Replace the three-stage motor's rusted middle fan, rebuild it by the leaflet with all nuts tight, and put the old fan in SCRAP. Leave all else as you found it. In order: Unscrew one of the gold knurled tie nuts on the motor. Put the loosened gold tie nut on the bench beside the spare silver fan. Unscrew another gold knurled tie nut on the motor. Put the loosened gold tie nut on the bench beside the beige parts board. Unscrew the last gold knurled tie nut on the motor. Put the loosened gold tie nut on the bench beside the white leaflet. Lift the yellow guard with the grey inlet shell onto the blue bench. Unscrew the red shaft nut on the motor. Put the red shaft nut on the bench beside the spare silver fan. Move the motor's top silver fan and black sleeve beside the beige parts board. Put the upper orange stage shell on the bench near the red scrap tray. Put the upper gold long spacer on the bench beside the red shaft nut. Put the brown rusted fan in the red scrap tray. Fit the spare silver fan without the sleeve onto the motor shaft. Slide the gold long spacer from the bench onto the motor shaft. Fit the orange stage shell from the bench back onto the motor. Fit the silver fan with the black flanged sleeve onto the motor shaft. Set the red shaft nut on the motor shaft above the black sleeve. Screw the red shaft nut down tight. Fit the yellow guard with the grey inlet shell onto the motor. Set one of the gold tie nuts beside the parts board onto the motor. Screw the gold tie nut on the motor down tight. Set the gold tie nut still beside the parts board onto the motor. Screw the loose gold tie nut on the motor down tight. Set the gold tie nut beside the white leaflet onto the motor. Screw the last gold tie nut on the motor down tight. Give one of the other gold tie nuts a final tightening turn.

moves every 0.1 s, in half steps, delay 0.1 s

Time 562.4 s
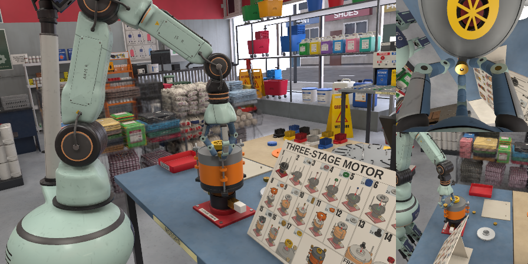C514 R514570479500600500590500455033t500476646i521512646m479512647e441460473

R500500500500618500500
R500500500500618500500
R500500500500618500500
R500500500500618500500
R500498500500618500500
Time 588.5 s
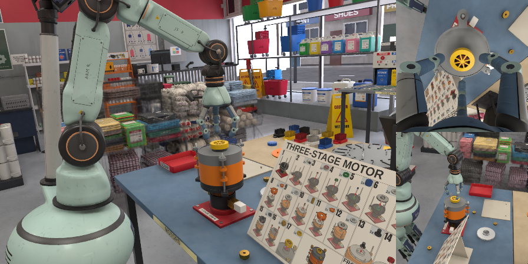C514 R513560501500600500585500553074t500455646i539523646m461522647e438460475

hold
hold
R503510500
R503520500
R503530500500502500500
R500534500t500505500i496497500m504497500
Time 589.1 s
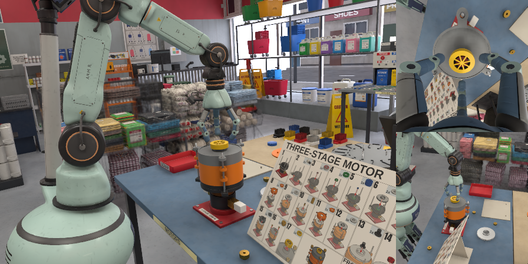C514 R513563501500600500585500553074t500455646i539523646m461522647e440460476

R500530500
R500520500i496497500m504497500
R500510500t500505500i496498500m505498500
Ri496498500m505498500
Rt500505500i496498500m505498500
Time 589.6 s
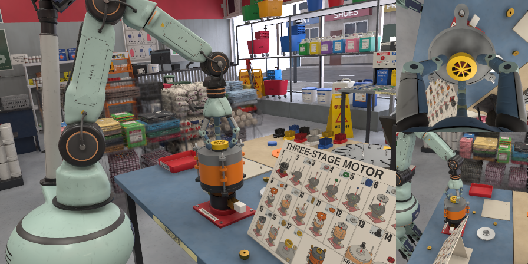C514 R513569501500600500585500553062t500461646i534519647m467519647e443461477

Rt500504500i496498500m505497500
Rt500499500i496498500m504497500
Rt500503499i496498499m504497499
Rt500509498i488493497m512493496
Rt500517495i481489493m519489492
R500498500t500518495i479488492m521488491
R500486500
R500470500
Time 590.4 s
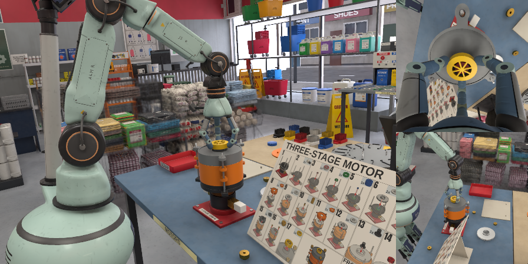C514 R513569501500600500585500553053t500465646i530517647m471517646e443461477

R500450500t500516495
R500434500
R496440505
R489452516
R473470541
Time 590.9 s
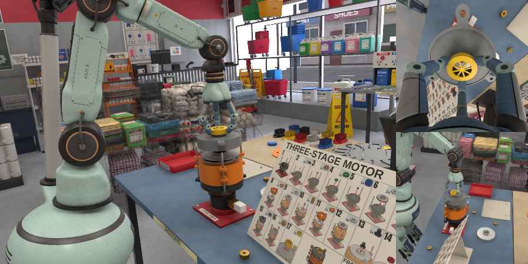C514 R513555502500600500585500553053t500465646i530517647m471517646e436459475

R457484563
R447494579
R440498586
R440500589
R440500589
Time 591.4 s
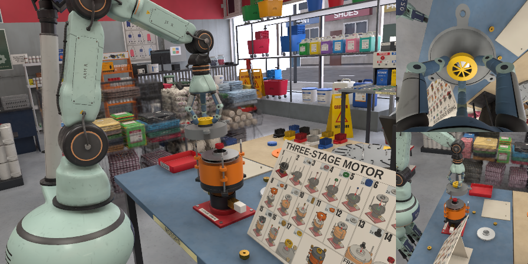C514 R501551519501600499585500553053t500465646i530517647m471517646e432458474

R443500587
R446502581
R454514568
R464532555
R473564541
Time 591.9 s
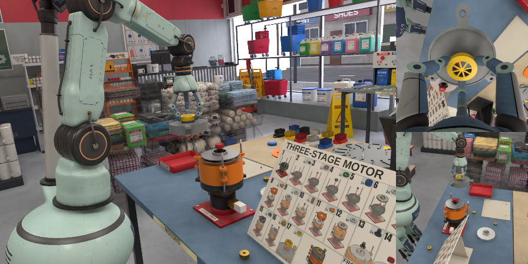C514 R485554542501600500585500553053t500465646i530517647m471517646e434459480

R482590529i480487491m520489492
R487604520
R493606510
R496606505
R498608501
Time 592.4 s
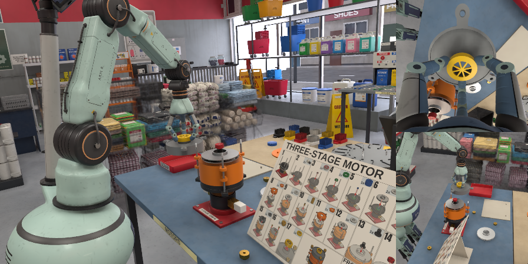C514 R481579548500600500585500553053t500465646i530517646m471517646e443465492

R500606500500500500500
R500602500
R502594499
R502580499
R499560498
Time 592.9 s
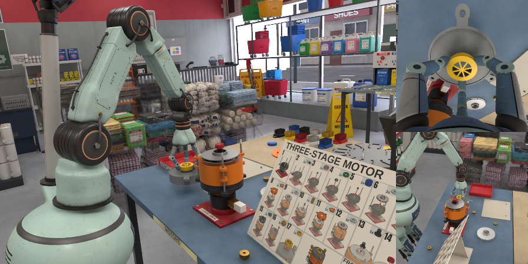C514 R481607549500600500585500553053t500465646i530517646m471517646e454475507

R499540498
R500524500
R500518500t500512497i485490495m515491495
Rt500504499i495497499m505497499
Rt500499500i501501500m499501500
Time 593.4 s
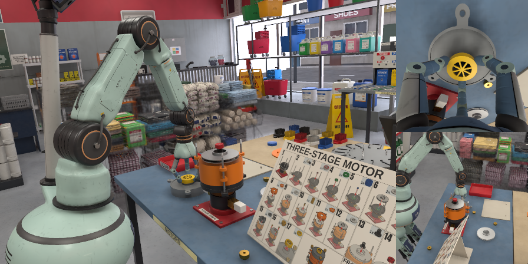C514 R481617549500600500585500553053t500465646i530517646m471517646e457479511

Rt500497500i503502500m497502500
Rt500495500i504502500m496502500
Rt500491500i507504500m492504500
Rt500494500
Ri504502500m496503500
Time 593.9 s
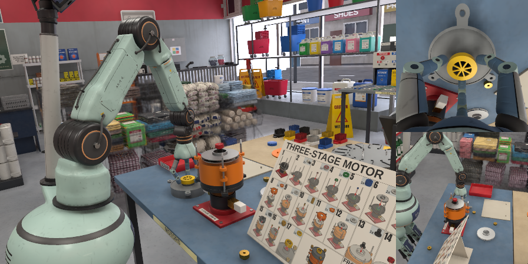C514 R481617549500600500585500553064t500459646i535520647m466519647e457479510

Ri501501500
hold
hold
R500488500
R500472500500502500500
R499448498500508500500
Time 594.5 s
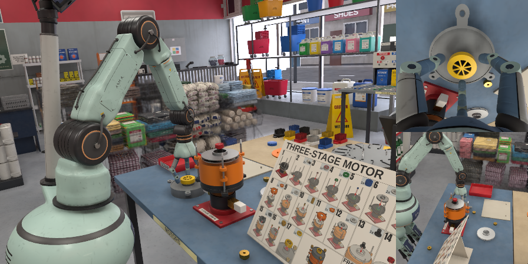C514 R481615549500600500585500553072t500456646i538522647m463522647e457478510

R500430497500518500500t500506500i495497500m505497500
R504418495500542500500t500512500i490494500m510493500
R505416494500566500500t500512500i490494500m510493500
R509416488498582501500t500511500i490494500m510494500
R512416483498590501500t500504499i494497498m506497498
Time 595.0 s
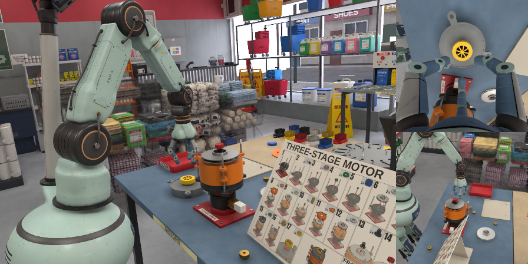C514 R482594547500600500599500517051t500467647i529517647m471516647e449469499

R516420478500594500500t500504500i496498500m503498500
R520422470500596500500t500505499i494497498m506497498
R525428463498596501500t500511497i488493496m513493496
R530432457498596501500t500503499i496498499m504498499
R532440450498596501500t500497501i504502502m496502502
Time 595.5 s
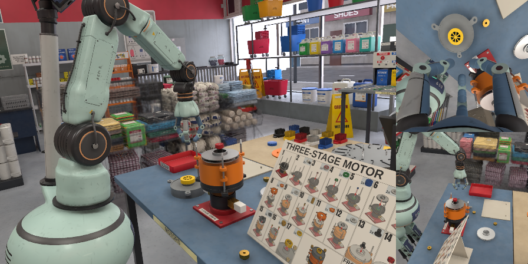C514 R487573539500600500575501433027t500478645i518511644m482510644e440462486

R536448445497596500500i507504503
R542458440499596498500
R546466435499596498500
R545474430498596501500
R548480431498596501500
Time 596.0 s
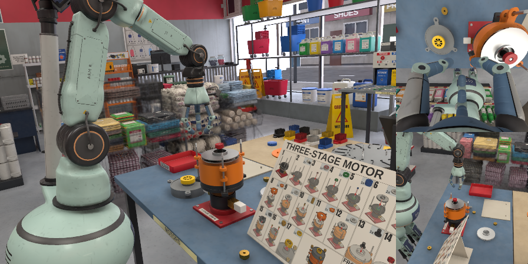C514 R498561523500600501493501400039t500473646i524514646m476514647e435459477

R548488431497590500500
R548496431497584500500
R541504436499564498500
R534508446499540498500
R523512465497520500500
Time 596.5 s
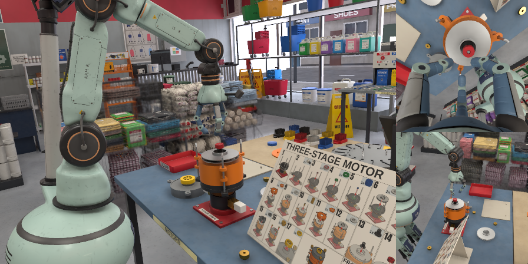C514 R511559503500600501426500433039t500473646i524514646m476514647e437459475

R512516483
hold
hold
R500500500
hold
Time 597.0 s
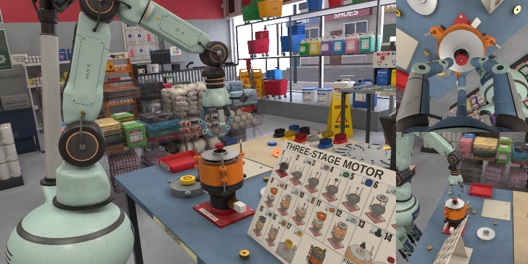C514 R513561501500600500425500434039t500473646i524514646m476514647e439460476

hold
hold
R501510502
R501522502
R501532502
R501536502t500504500i496498500m505497500
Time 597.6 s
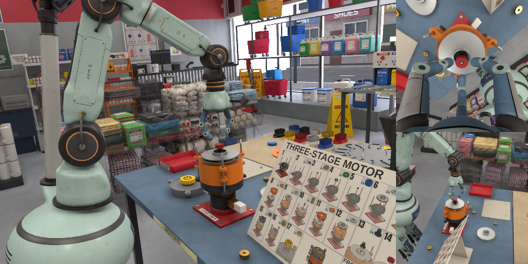C514 R513565501500600500425500434039t500473646i524514646m476514647e440460476

R500530500
R500518500t500504500i496497500
R500510500t500504500i496497500m505497500
Rt500504500i496497500m505497500
Rt500504500i496498500m502499500
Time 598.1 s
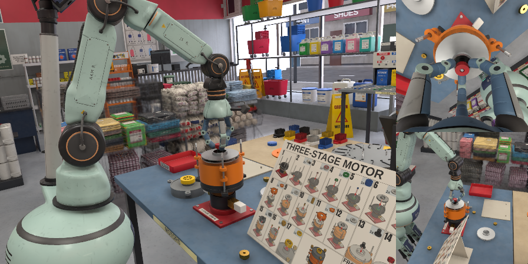C514 R513570501500600500425500434026t500479646i519510647m482510647e444461477

Rt500504500i495498500m500500499
Rt500501500i498499499m503498499
R500500500500498500500t500508496i488493494m515492493
R500500500500484500500t500515492i480488487m524487486
R500500500500466500500t500516492i479488487m523487486
R500500500500450500500t500515493m522488487
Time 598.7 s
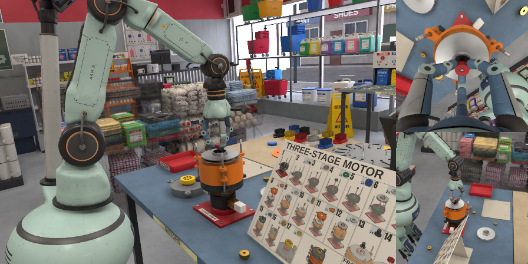C514 R513570501500600500428500430022t500481646i516509646m483509647e444461477

R500498500502444499500t500515492i480487487m524488486
R500498500502464499500t500518491i479484486m528489484
R500498500500486500500t500520489i478480483m532490481
Rt500521488i478478482m534491480
Ri479477482
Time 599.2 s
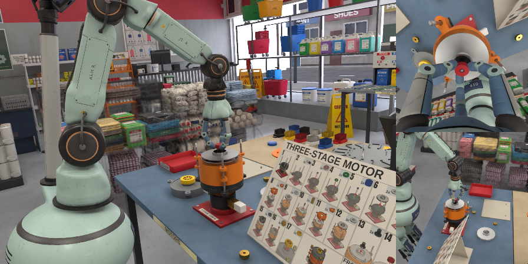C514 R513571501500600500456500410021t500482646i513513646m481505646e443461477

R500498500500500500500m533492480
hold
R500498500500490500500i479475481m533493480
R500498500500474500500
R502498499500472500500i479474481m534495481
hold
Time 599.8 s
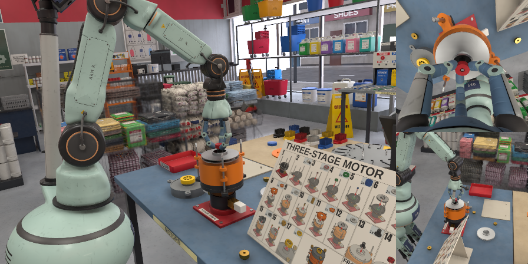C514 R513571501500600500467500406020t500482645i514514646m483504646e443461477

Ri480472480m533498481
Ri480471480
hold
R504498499500494500500t499524486i477468476m536497478
R504498499500486500500t499524485i476467474m537497477
R504498499500486500500t499524486i477467475m537498477
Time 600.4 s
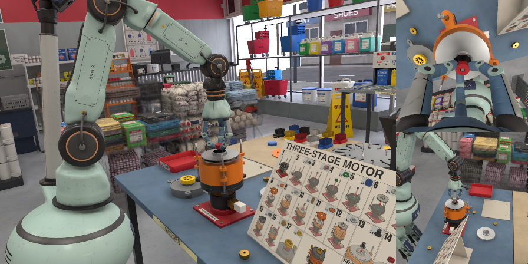C514 R513571501499600500472500404020t500482645i514514646m484504646e444461477

Rt499524485i477466474m538499477
hold
hold
R504498499502480499500t499527483i474464470m540497474
R504498499502466499500t499528483i473464469m540496473
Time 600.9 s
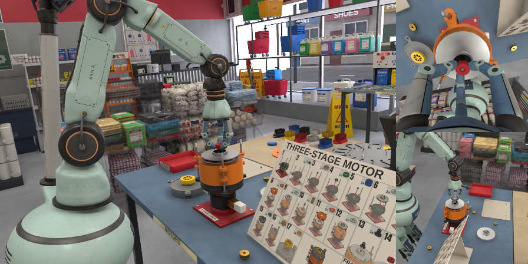C514 R513571501499600500476500403020t500482645i515513646m484505646e444461477

R506498498499476498500t499528483m540496473
R507498500499490498500t499528483m537492474
R509500498t499528482i466489476m523478479
Rt500527483i472506487m504475490
Rt500525485i471507487m496486502
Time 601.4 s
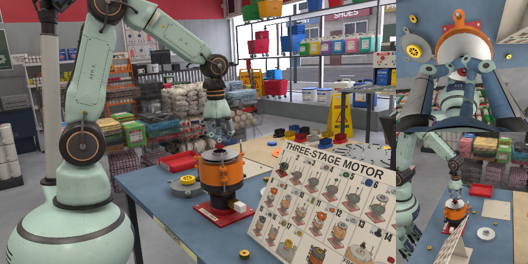C514 R514571503500600500492500400019t500488643i511483635m519504626e444461477

Rt500521486i474504487m499493501
Rt500509493i484508494m491501506
Rt500496499i502517505m474512513
Rt500485503i514524509m466517515
R493498488t500484503i515524509m462519515
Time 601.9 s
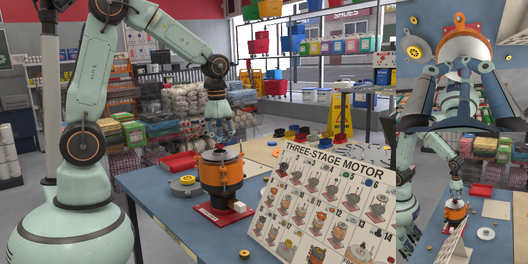C514 R514571503501600500492500400012t500488643i511485637m512501632e444461477

Rt500480504i508522506m461514514
Rt500463504i487501495m489500506
Rt500483503i471488483m509490495
Rt500503499i466482475m519485487
Rt500514497i468483478m525483485
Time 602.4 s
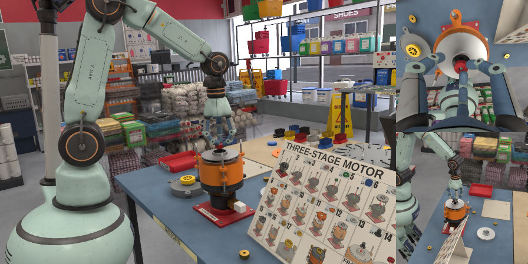C514 R514569501501600500492500400033t500451650i514507643m494506637e443461477

Rt500507498i473486485m517490493
Rt500502500i517510508m470520517
Rt500509499i522513508m465521520
Ri524514507m469518515
Ri511507502m472515512
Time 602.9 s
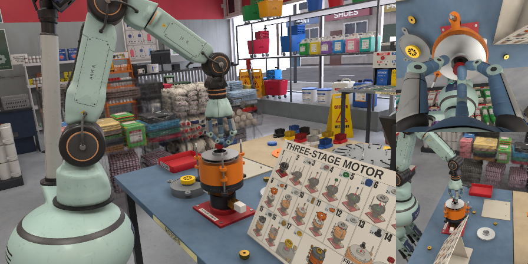C514 R514569501501600500492500400022t500465648i518510646m501501636e443461477

Ri500500499m470513511
Ri495497498m468515511
Ri495497499m465517511
Rm464517511
Rm463518511
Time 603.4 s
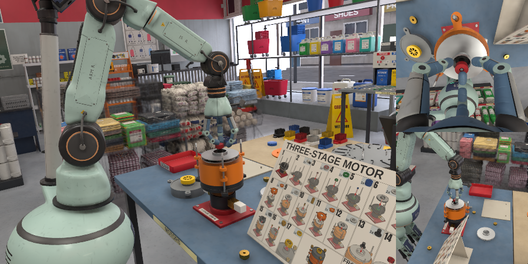C514 R514569501501600500492500400030t500473646i525514647m489508639e443461477

Rm463518510
Rm464519510
Rm474514507
Rm512495499
Rm523489497
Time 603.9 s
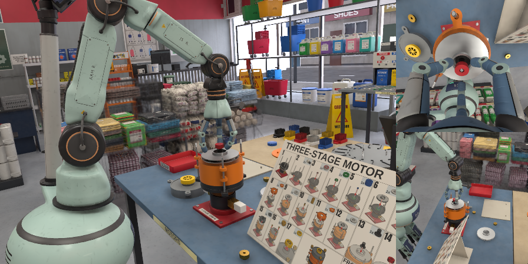C514 R513570501500600500492500400056t500473646i524514647m452526650e443461477

Rm521489496
R500494500t500499500i501501500m501500498
R500484500m504498499
R500476500
R500476500
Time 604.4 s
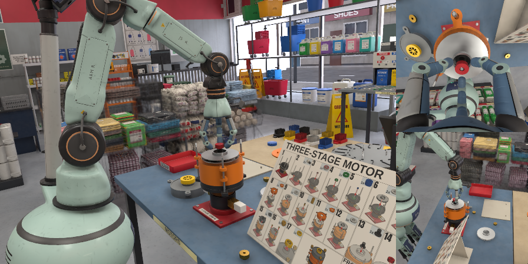C514 R513568501500600500492500400043t500472646i524514647m472516647e442461477

R500482500
R500492500
hold
R500500500
hold
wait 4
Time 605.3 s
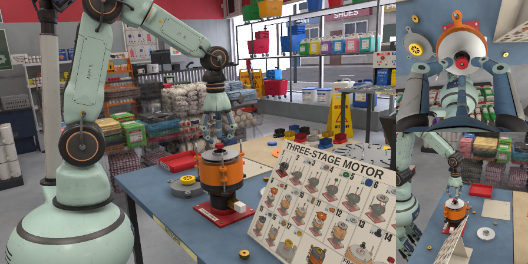C514 R513565501500600500492500400041t500472646i524515647m475514647e441460476

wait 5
R500508500t500502500i497498499m504498499
R500514500t500506498i492495497m508495497
R500518500t500502500i496498499m504498499
R500518500t500499501i501501501m498501501
R500516500t500497501
R500514500m497502501
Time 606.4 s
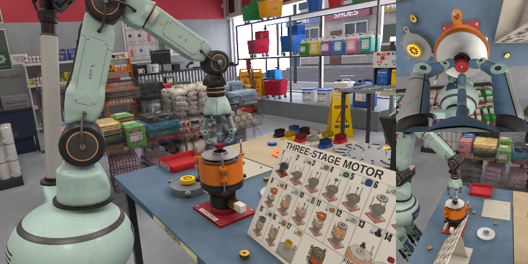C514 R513568501500600500492500400032t500475646i520512646m480512646e442461477

hold
Ri501500500
R500500500
hold
R500500500500506500500
R500500500500542500500
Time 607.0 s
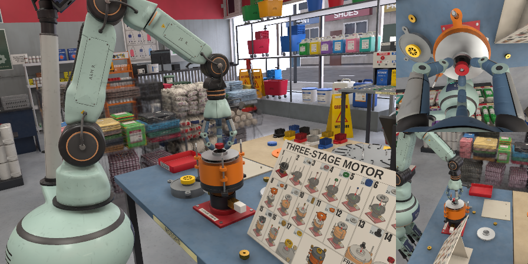C514 R513570501500600500491500400038t500473646i523513647m477513647e443461477

R500500500500582500500t500505500i495497500m505497500
R500500500500600500500
R500500500500594500500t500505500m505497500
R500502500500558500500t500505500i495497500m505497500
Rt500505500i495497500m505497500
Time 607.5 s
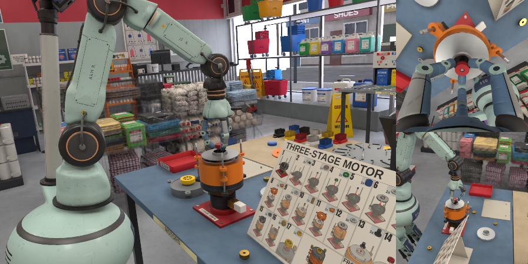C514 R513570501500600500431500428028t500478646i519511647m481511647e443461477

R500500500t500505500m501499499
R500500500500500500500t500504498i494496496m507496496
Rt500512493i483490489m518489489
R500500500500496500500t500520489i474485482m527484482
R500498500500482500500t500516492i479489487m522487487
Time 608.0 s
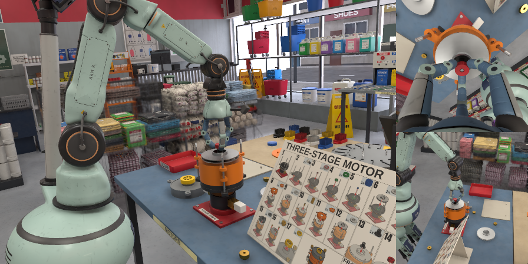C514 R513571501500600500425500434022t500481646i516509646m483510646e443461477

R500498500500466500500i480489488m521488488
R500498500500452500500
R500498500500444500500i480488488m522489487
R500498500500462500500
Rt500517492i479487487m523488486
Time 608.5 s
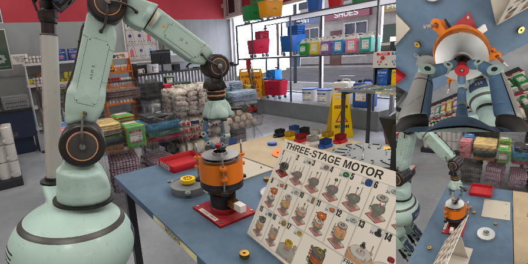C514 R513571501500600500451500413021t500481646i516510646m483509646e443461477

R500498500500498500500m524488486
Rt500517491i478487486
R500498500500496500500
R500498500500470500500t500516492i479487487m523488487
R500498500500440500500i480488488m522489488
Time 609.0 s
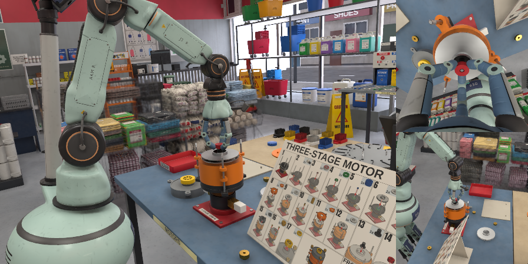C514 R513571501500600500460500408021t500482646i516509646m484509646e444461477

R500498500502416499500
R500498500502400499500t500515493i481488489
R500498500500390500500i480488488m522489487
R500498500500388500500
R500498500500388500500
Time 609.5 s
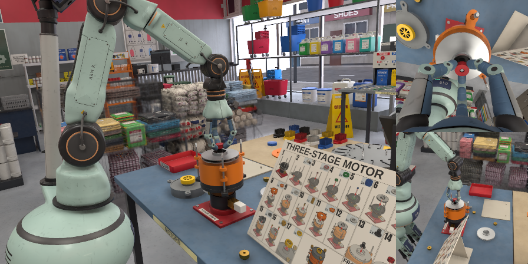C514 R513570501500600500535500406021t500481646i516509646m484509646e443461477

R502498499500388500500
R502498499500390500500
R500498500500390500500
R500498500500388500500
R502498499501388502500
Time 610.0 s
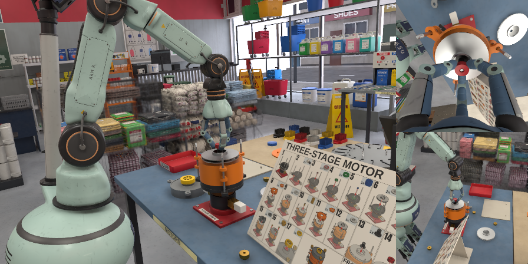C514 R513570501500600500600500494021t500481646i516509646m484509646e443461477

R502498499501390502500i481489488m521490488
R500498500502392499500
R500498500502392499500
R502498499500388500500
R502498499500388500500
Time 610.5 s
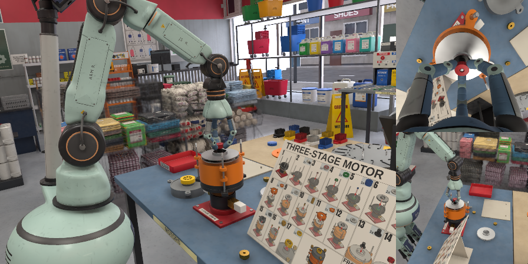C514 R513570501500600500564500577021t500481646i516509646m484509646e443461477

R500498500500390500500
R500498500500390500500
R500498500500392500500
R500498500500390500500
R500498500502390499500
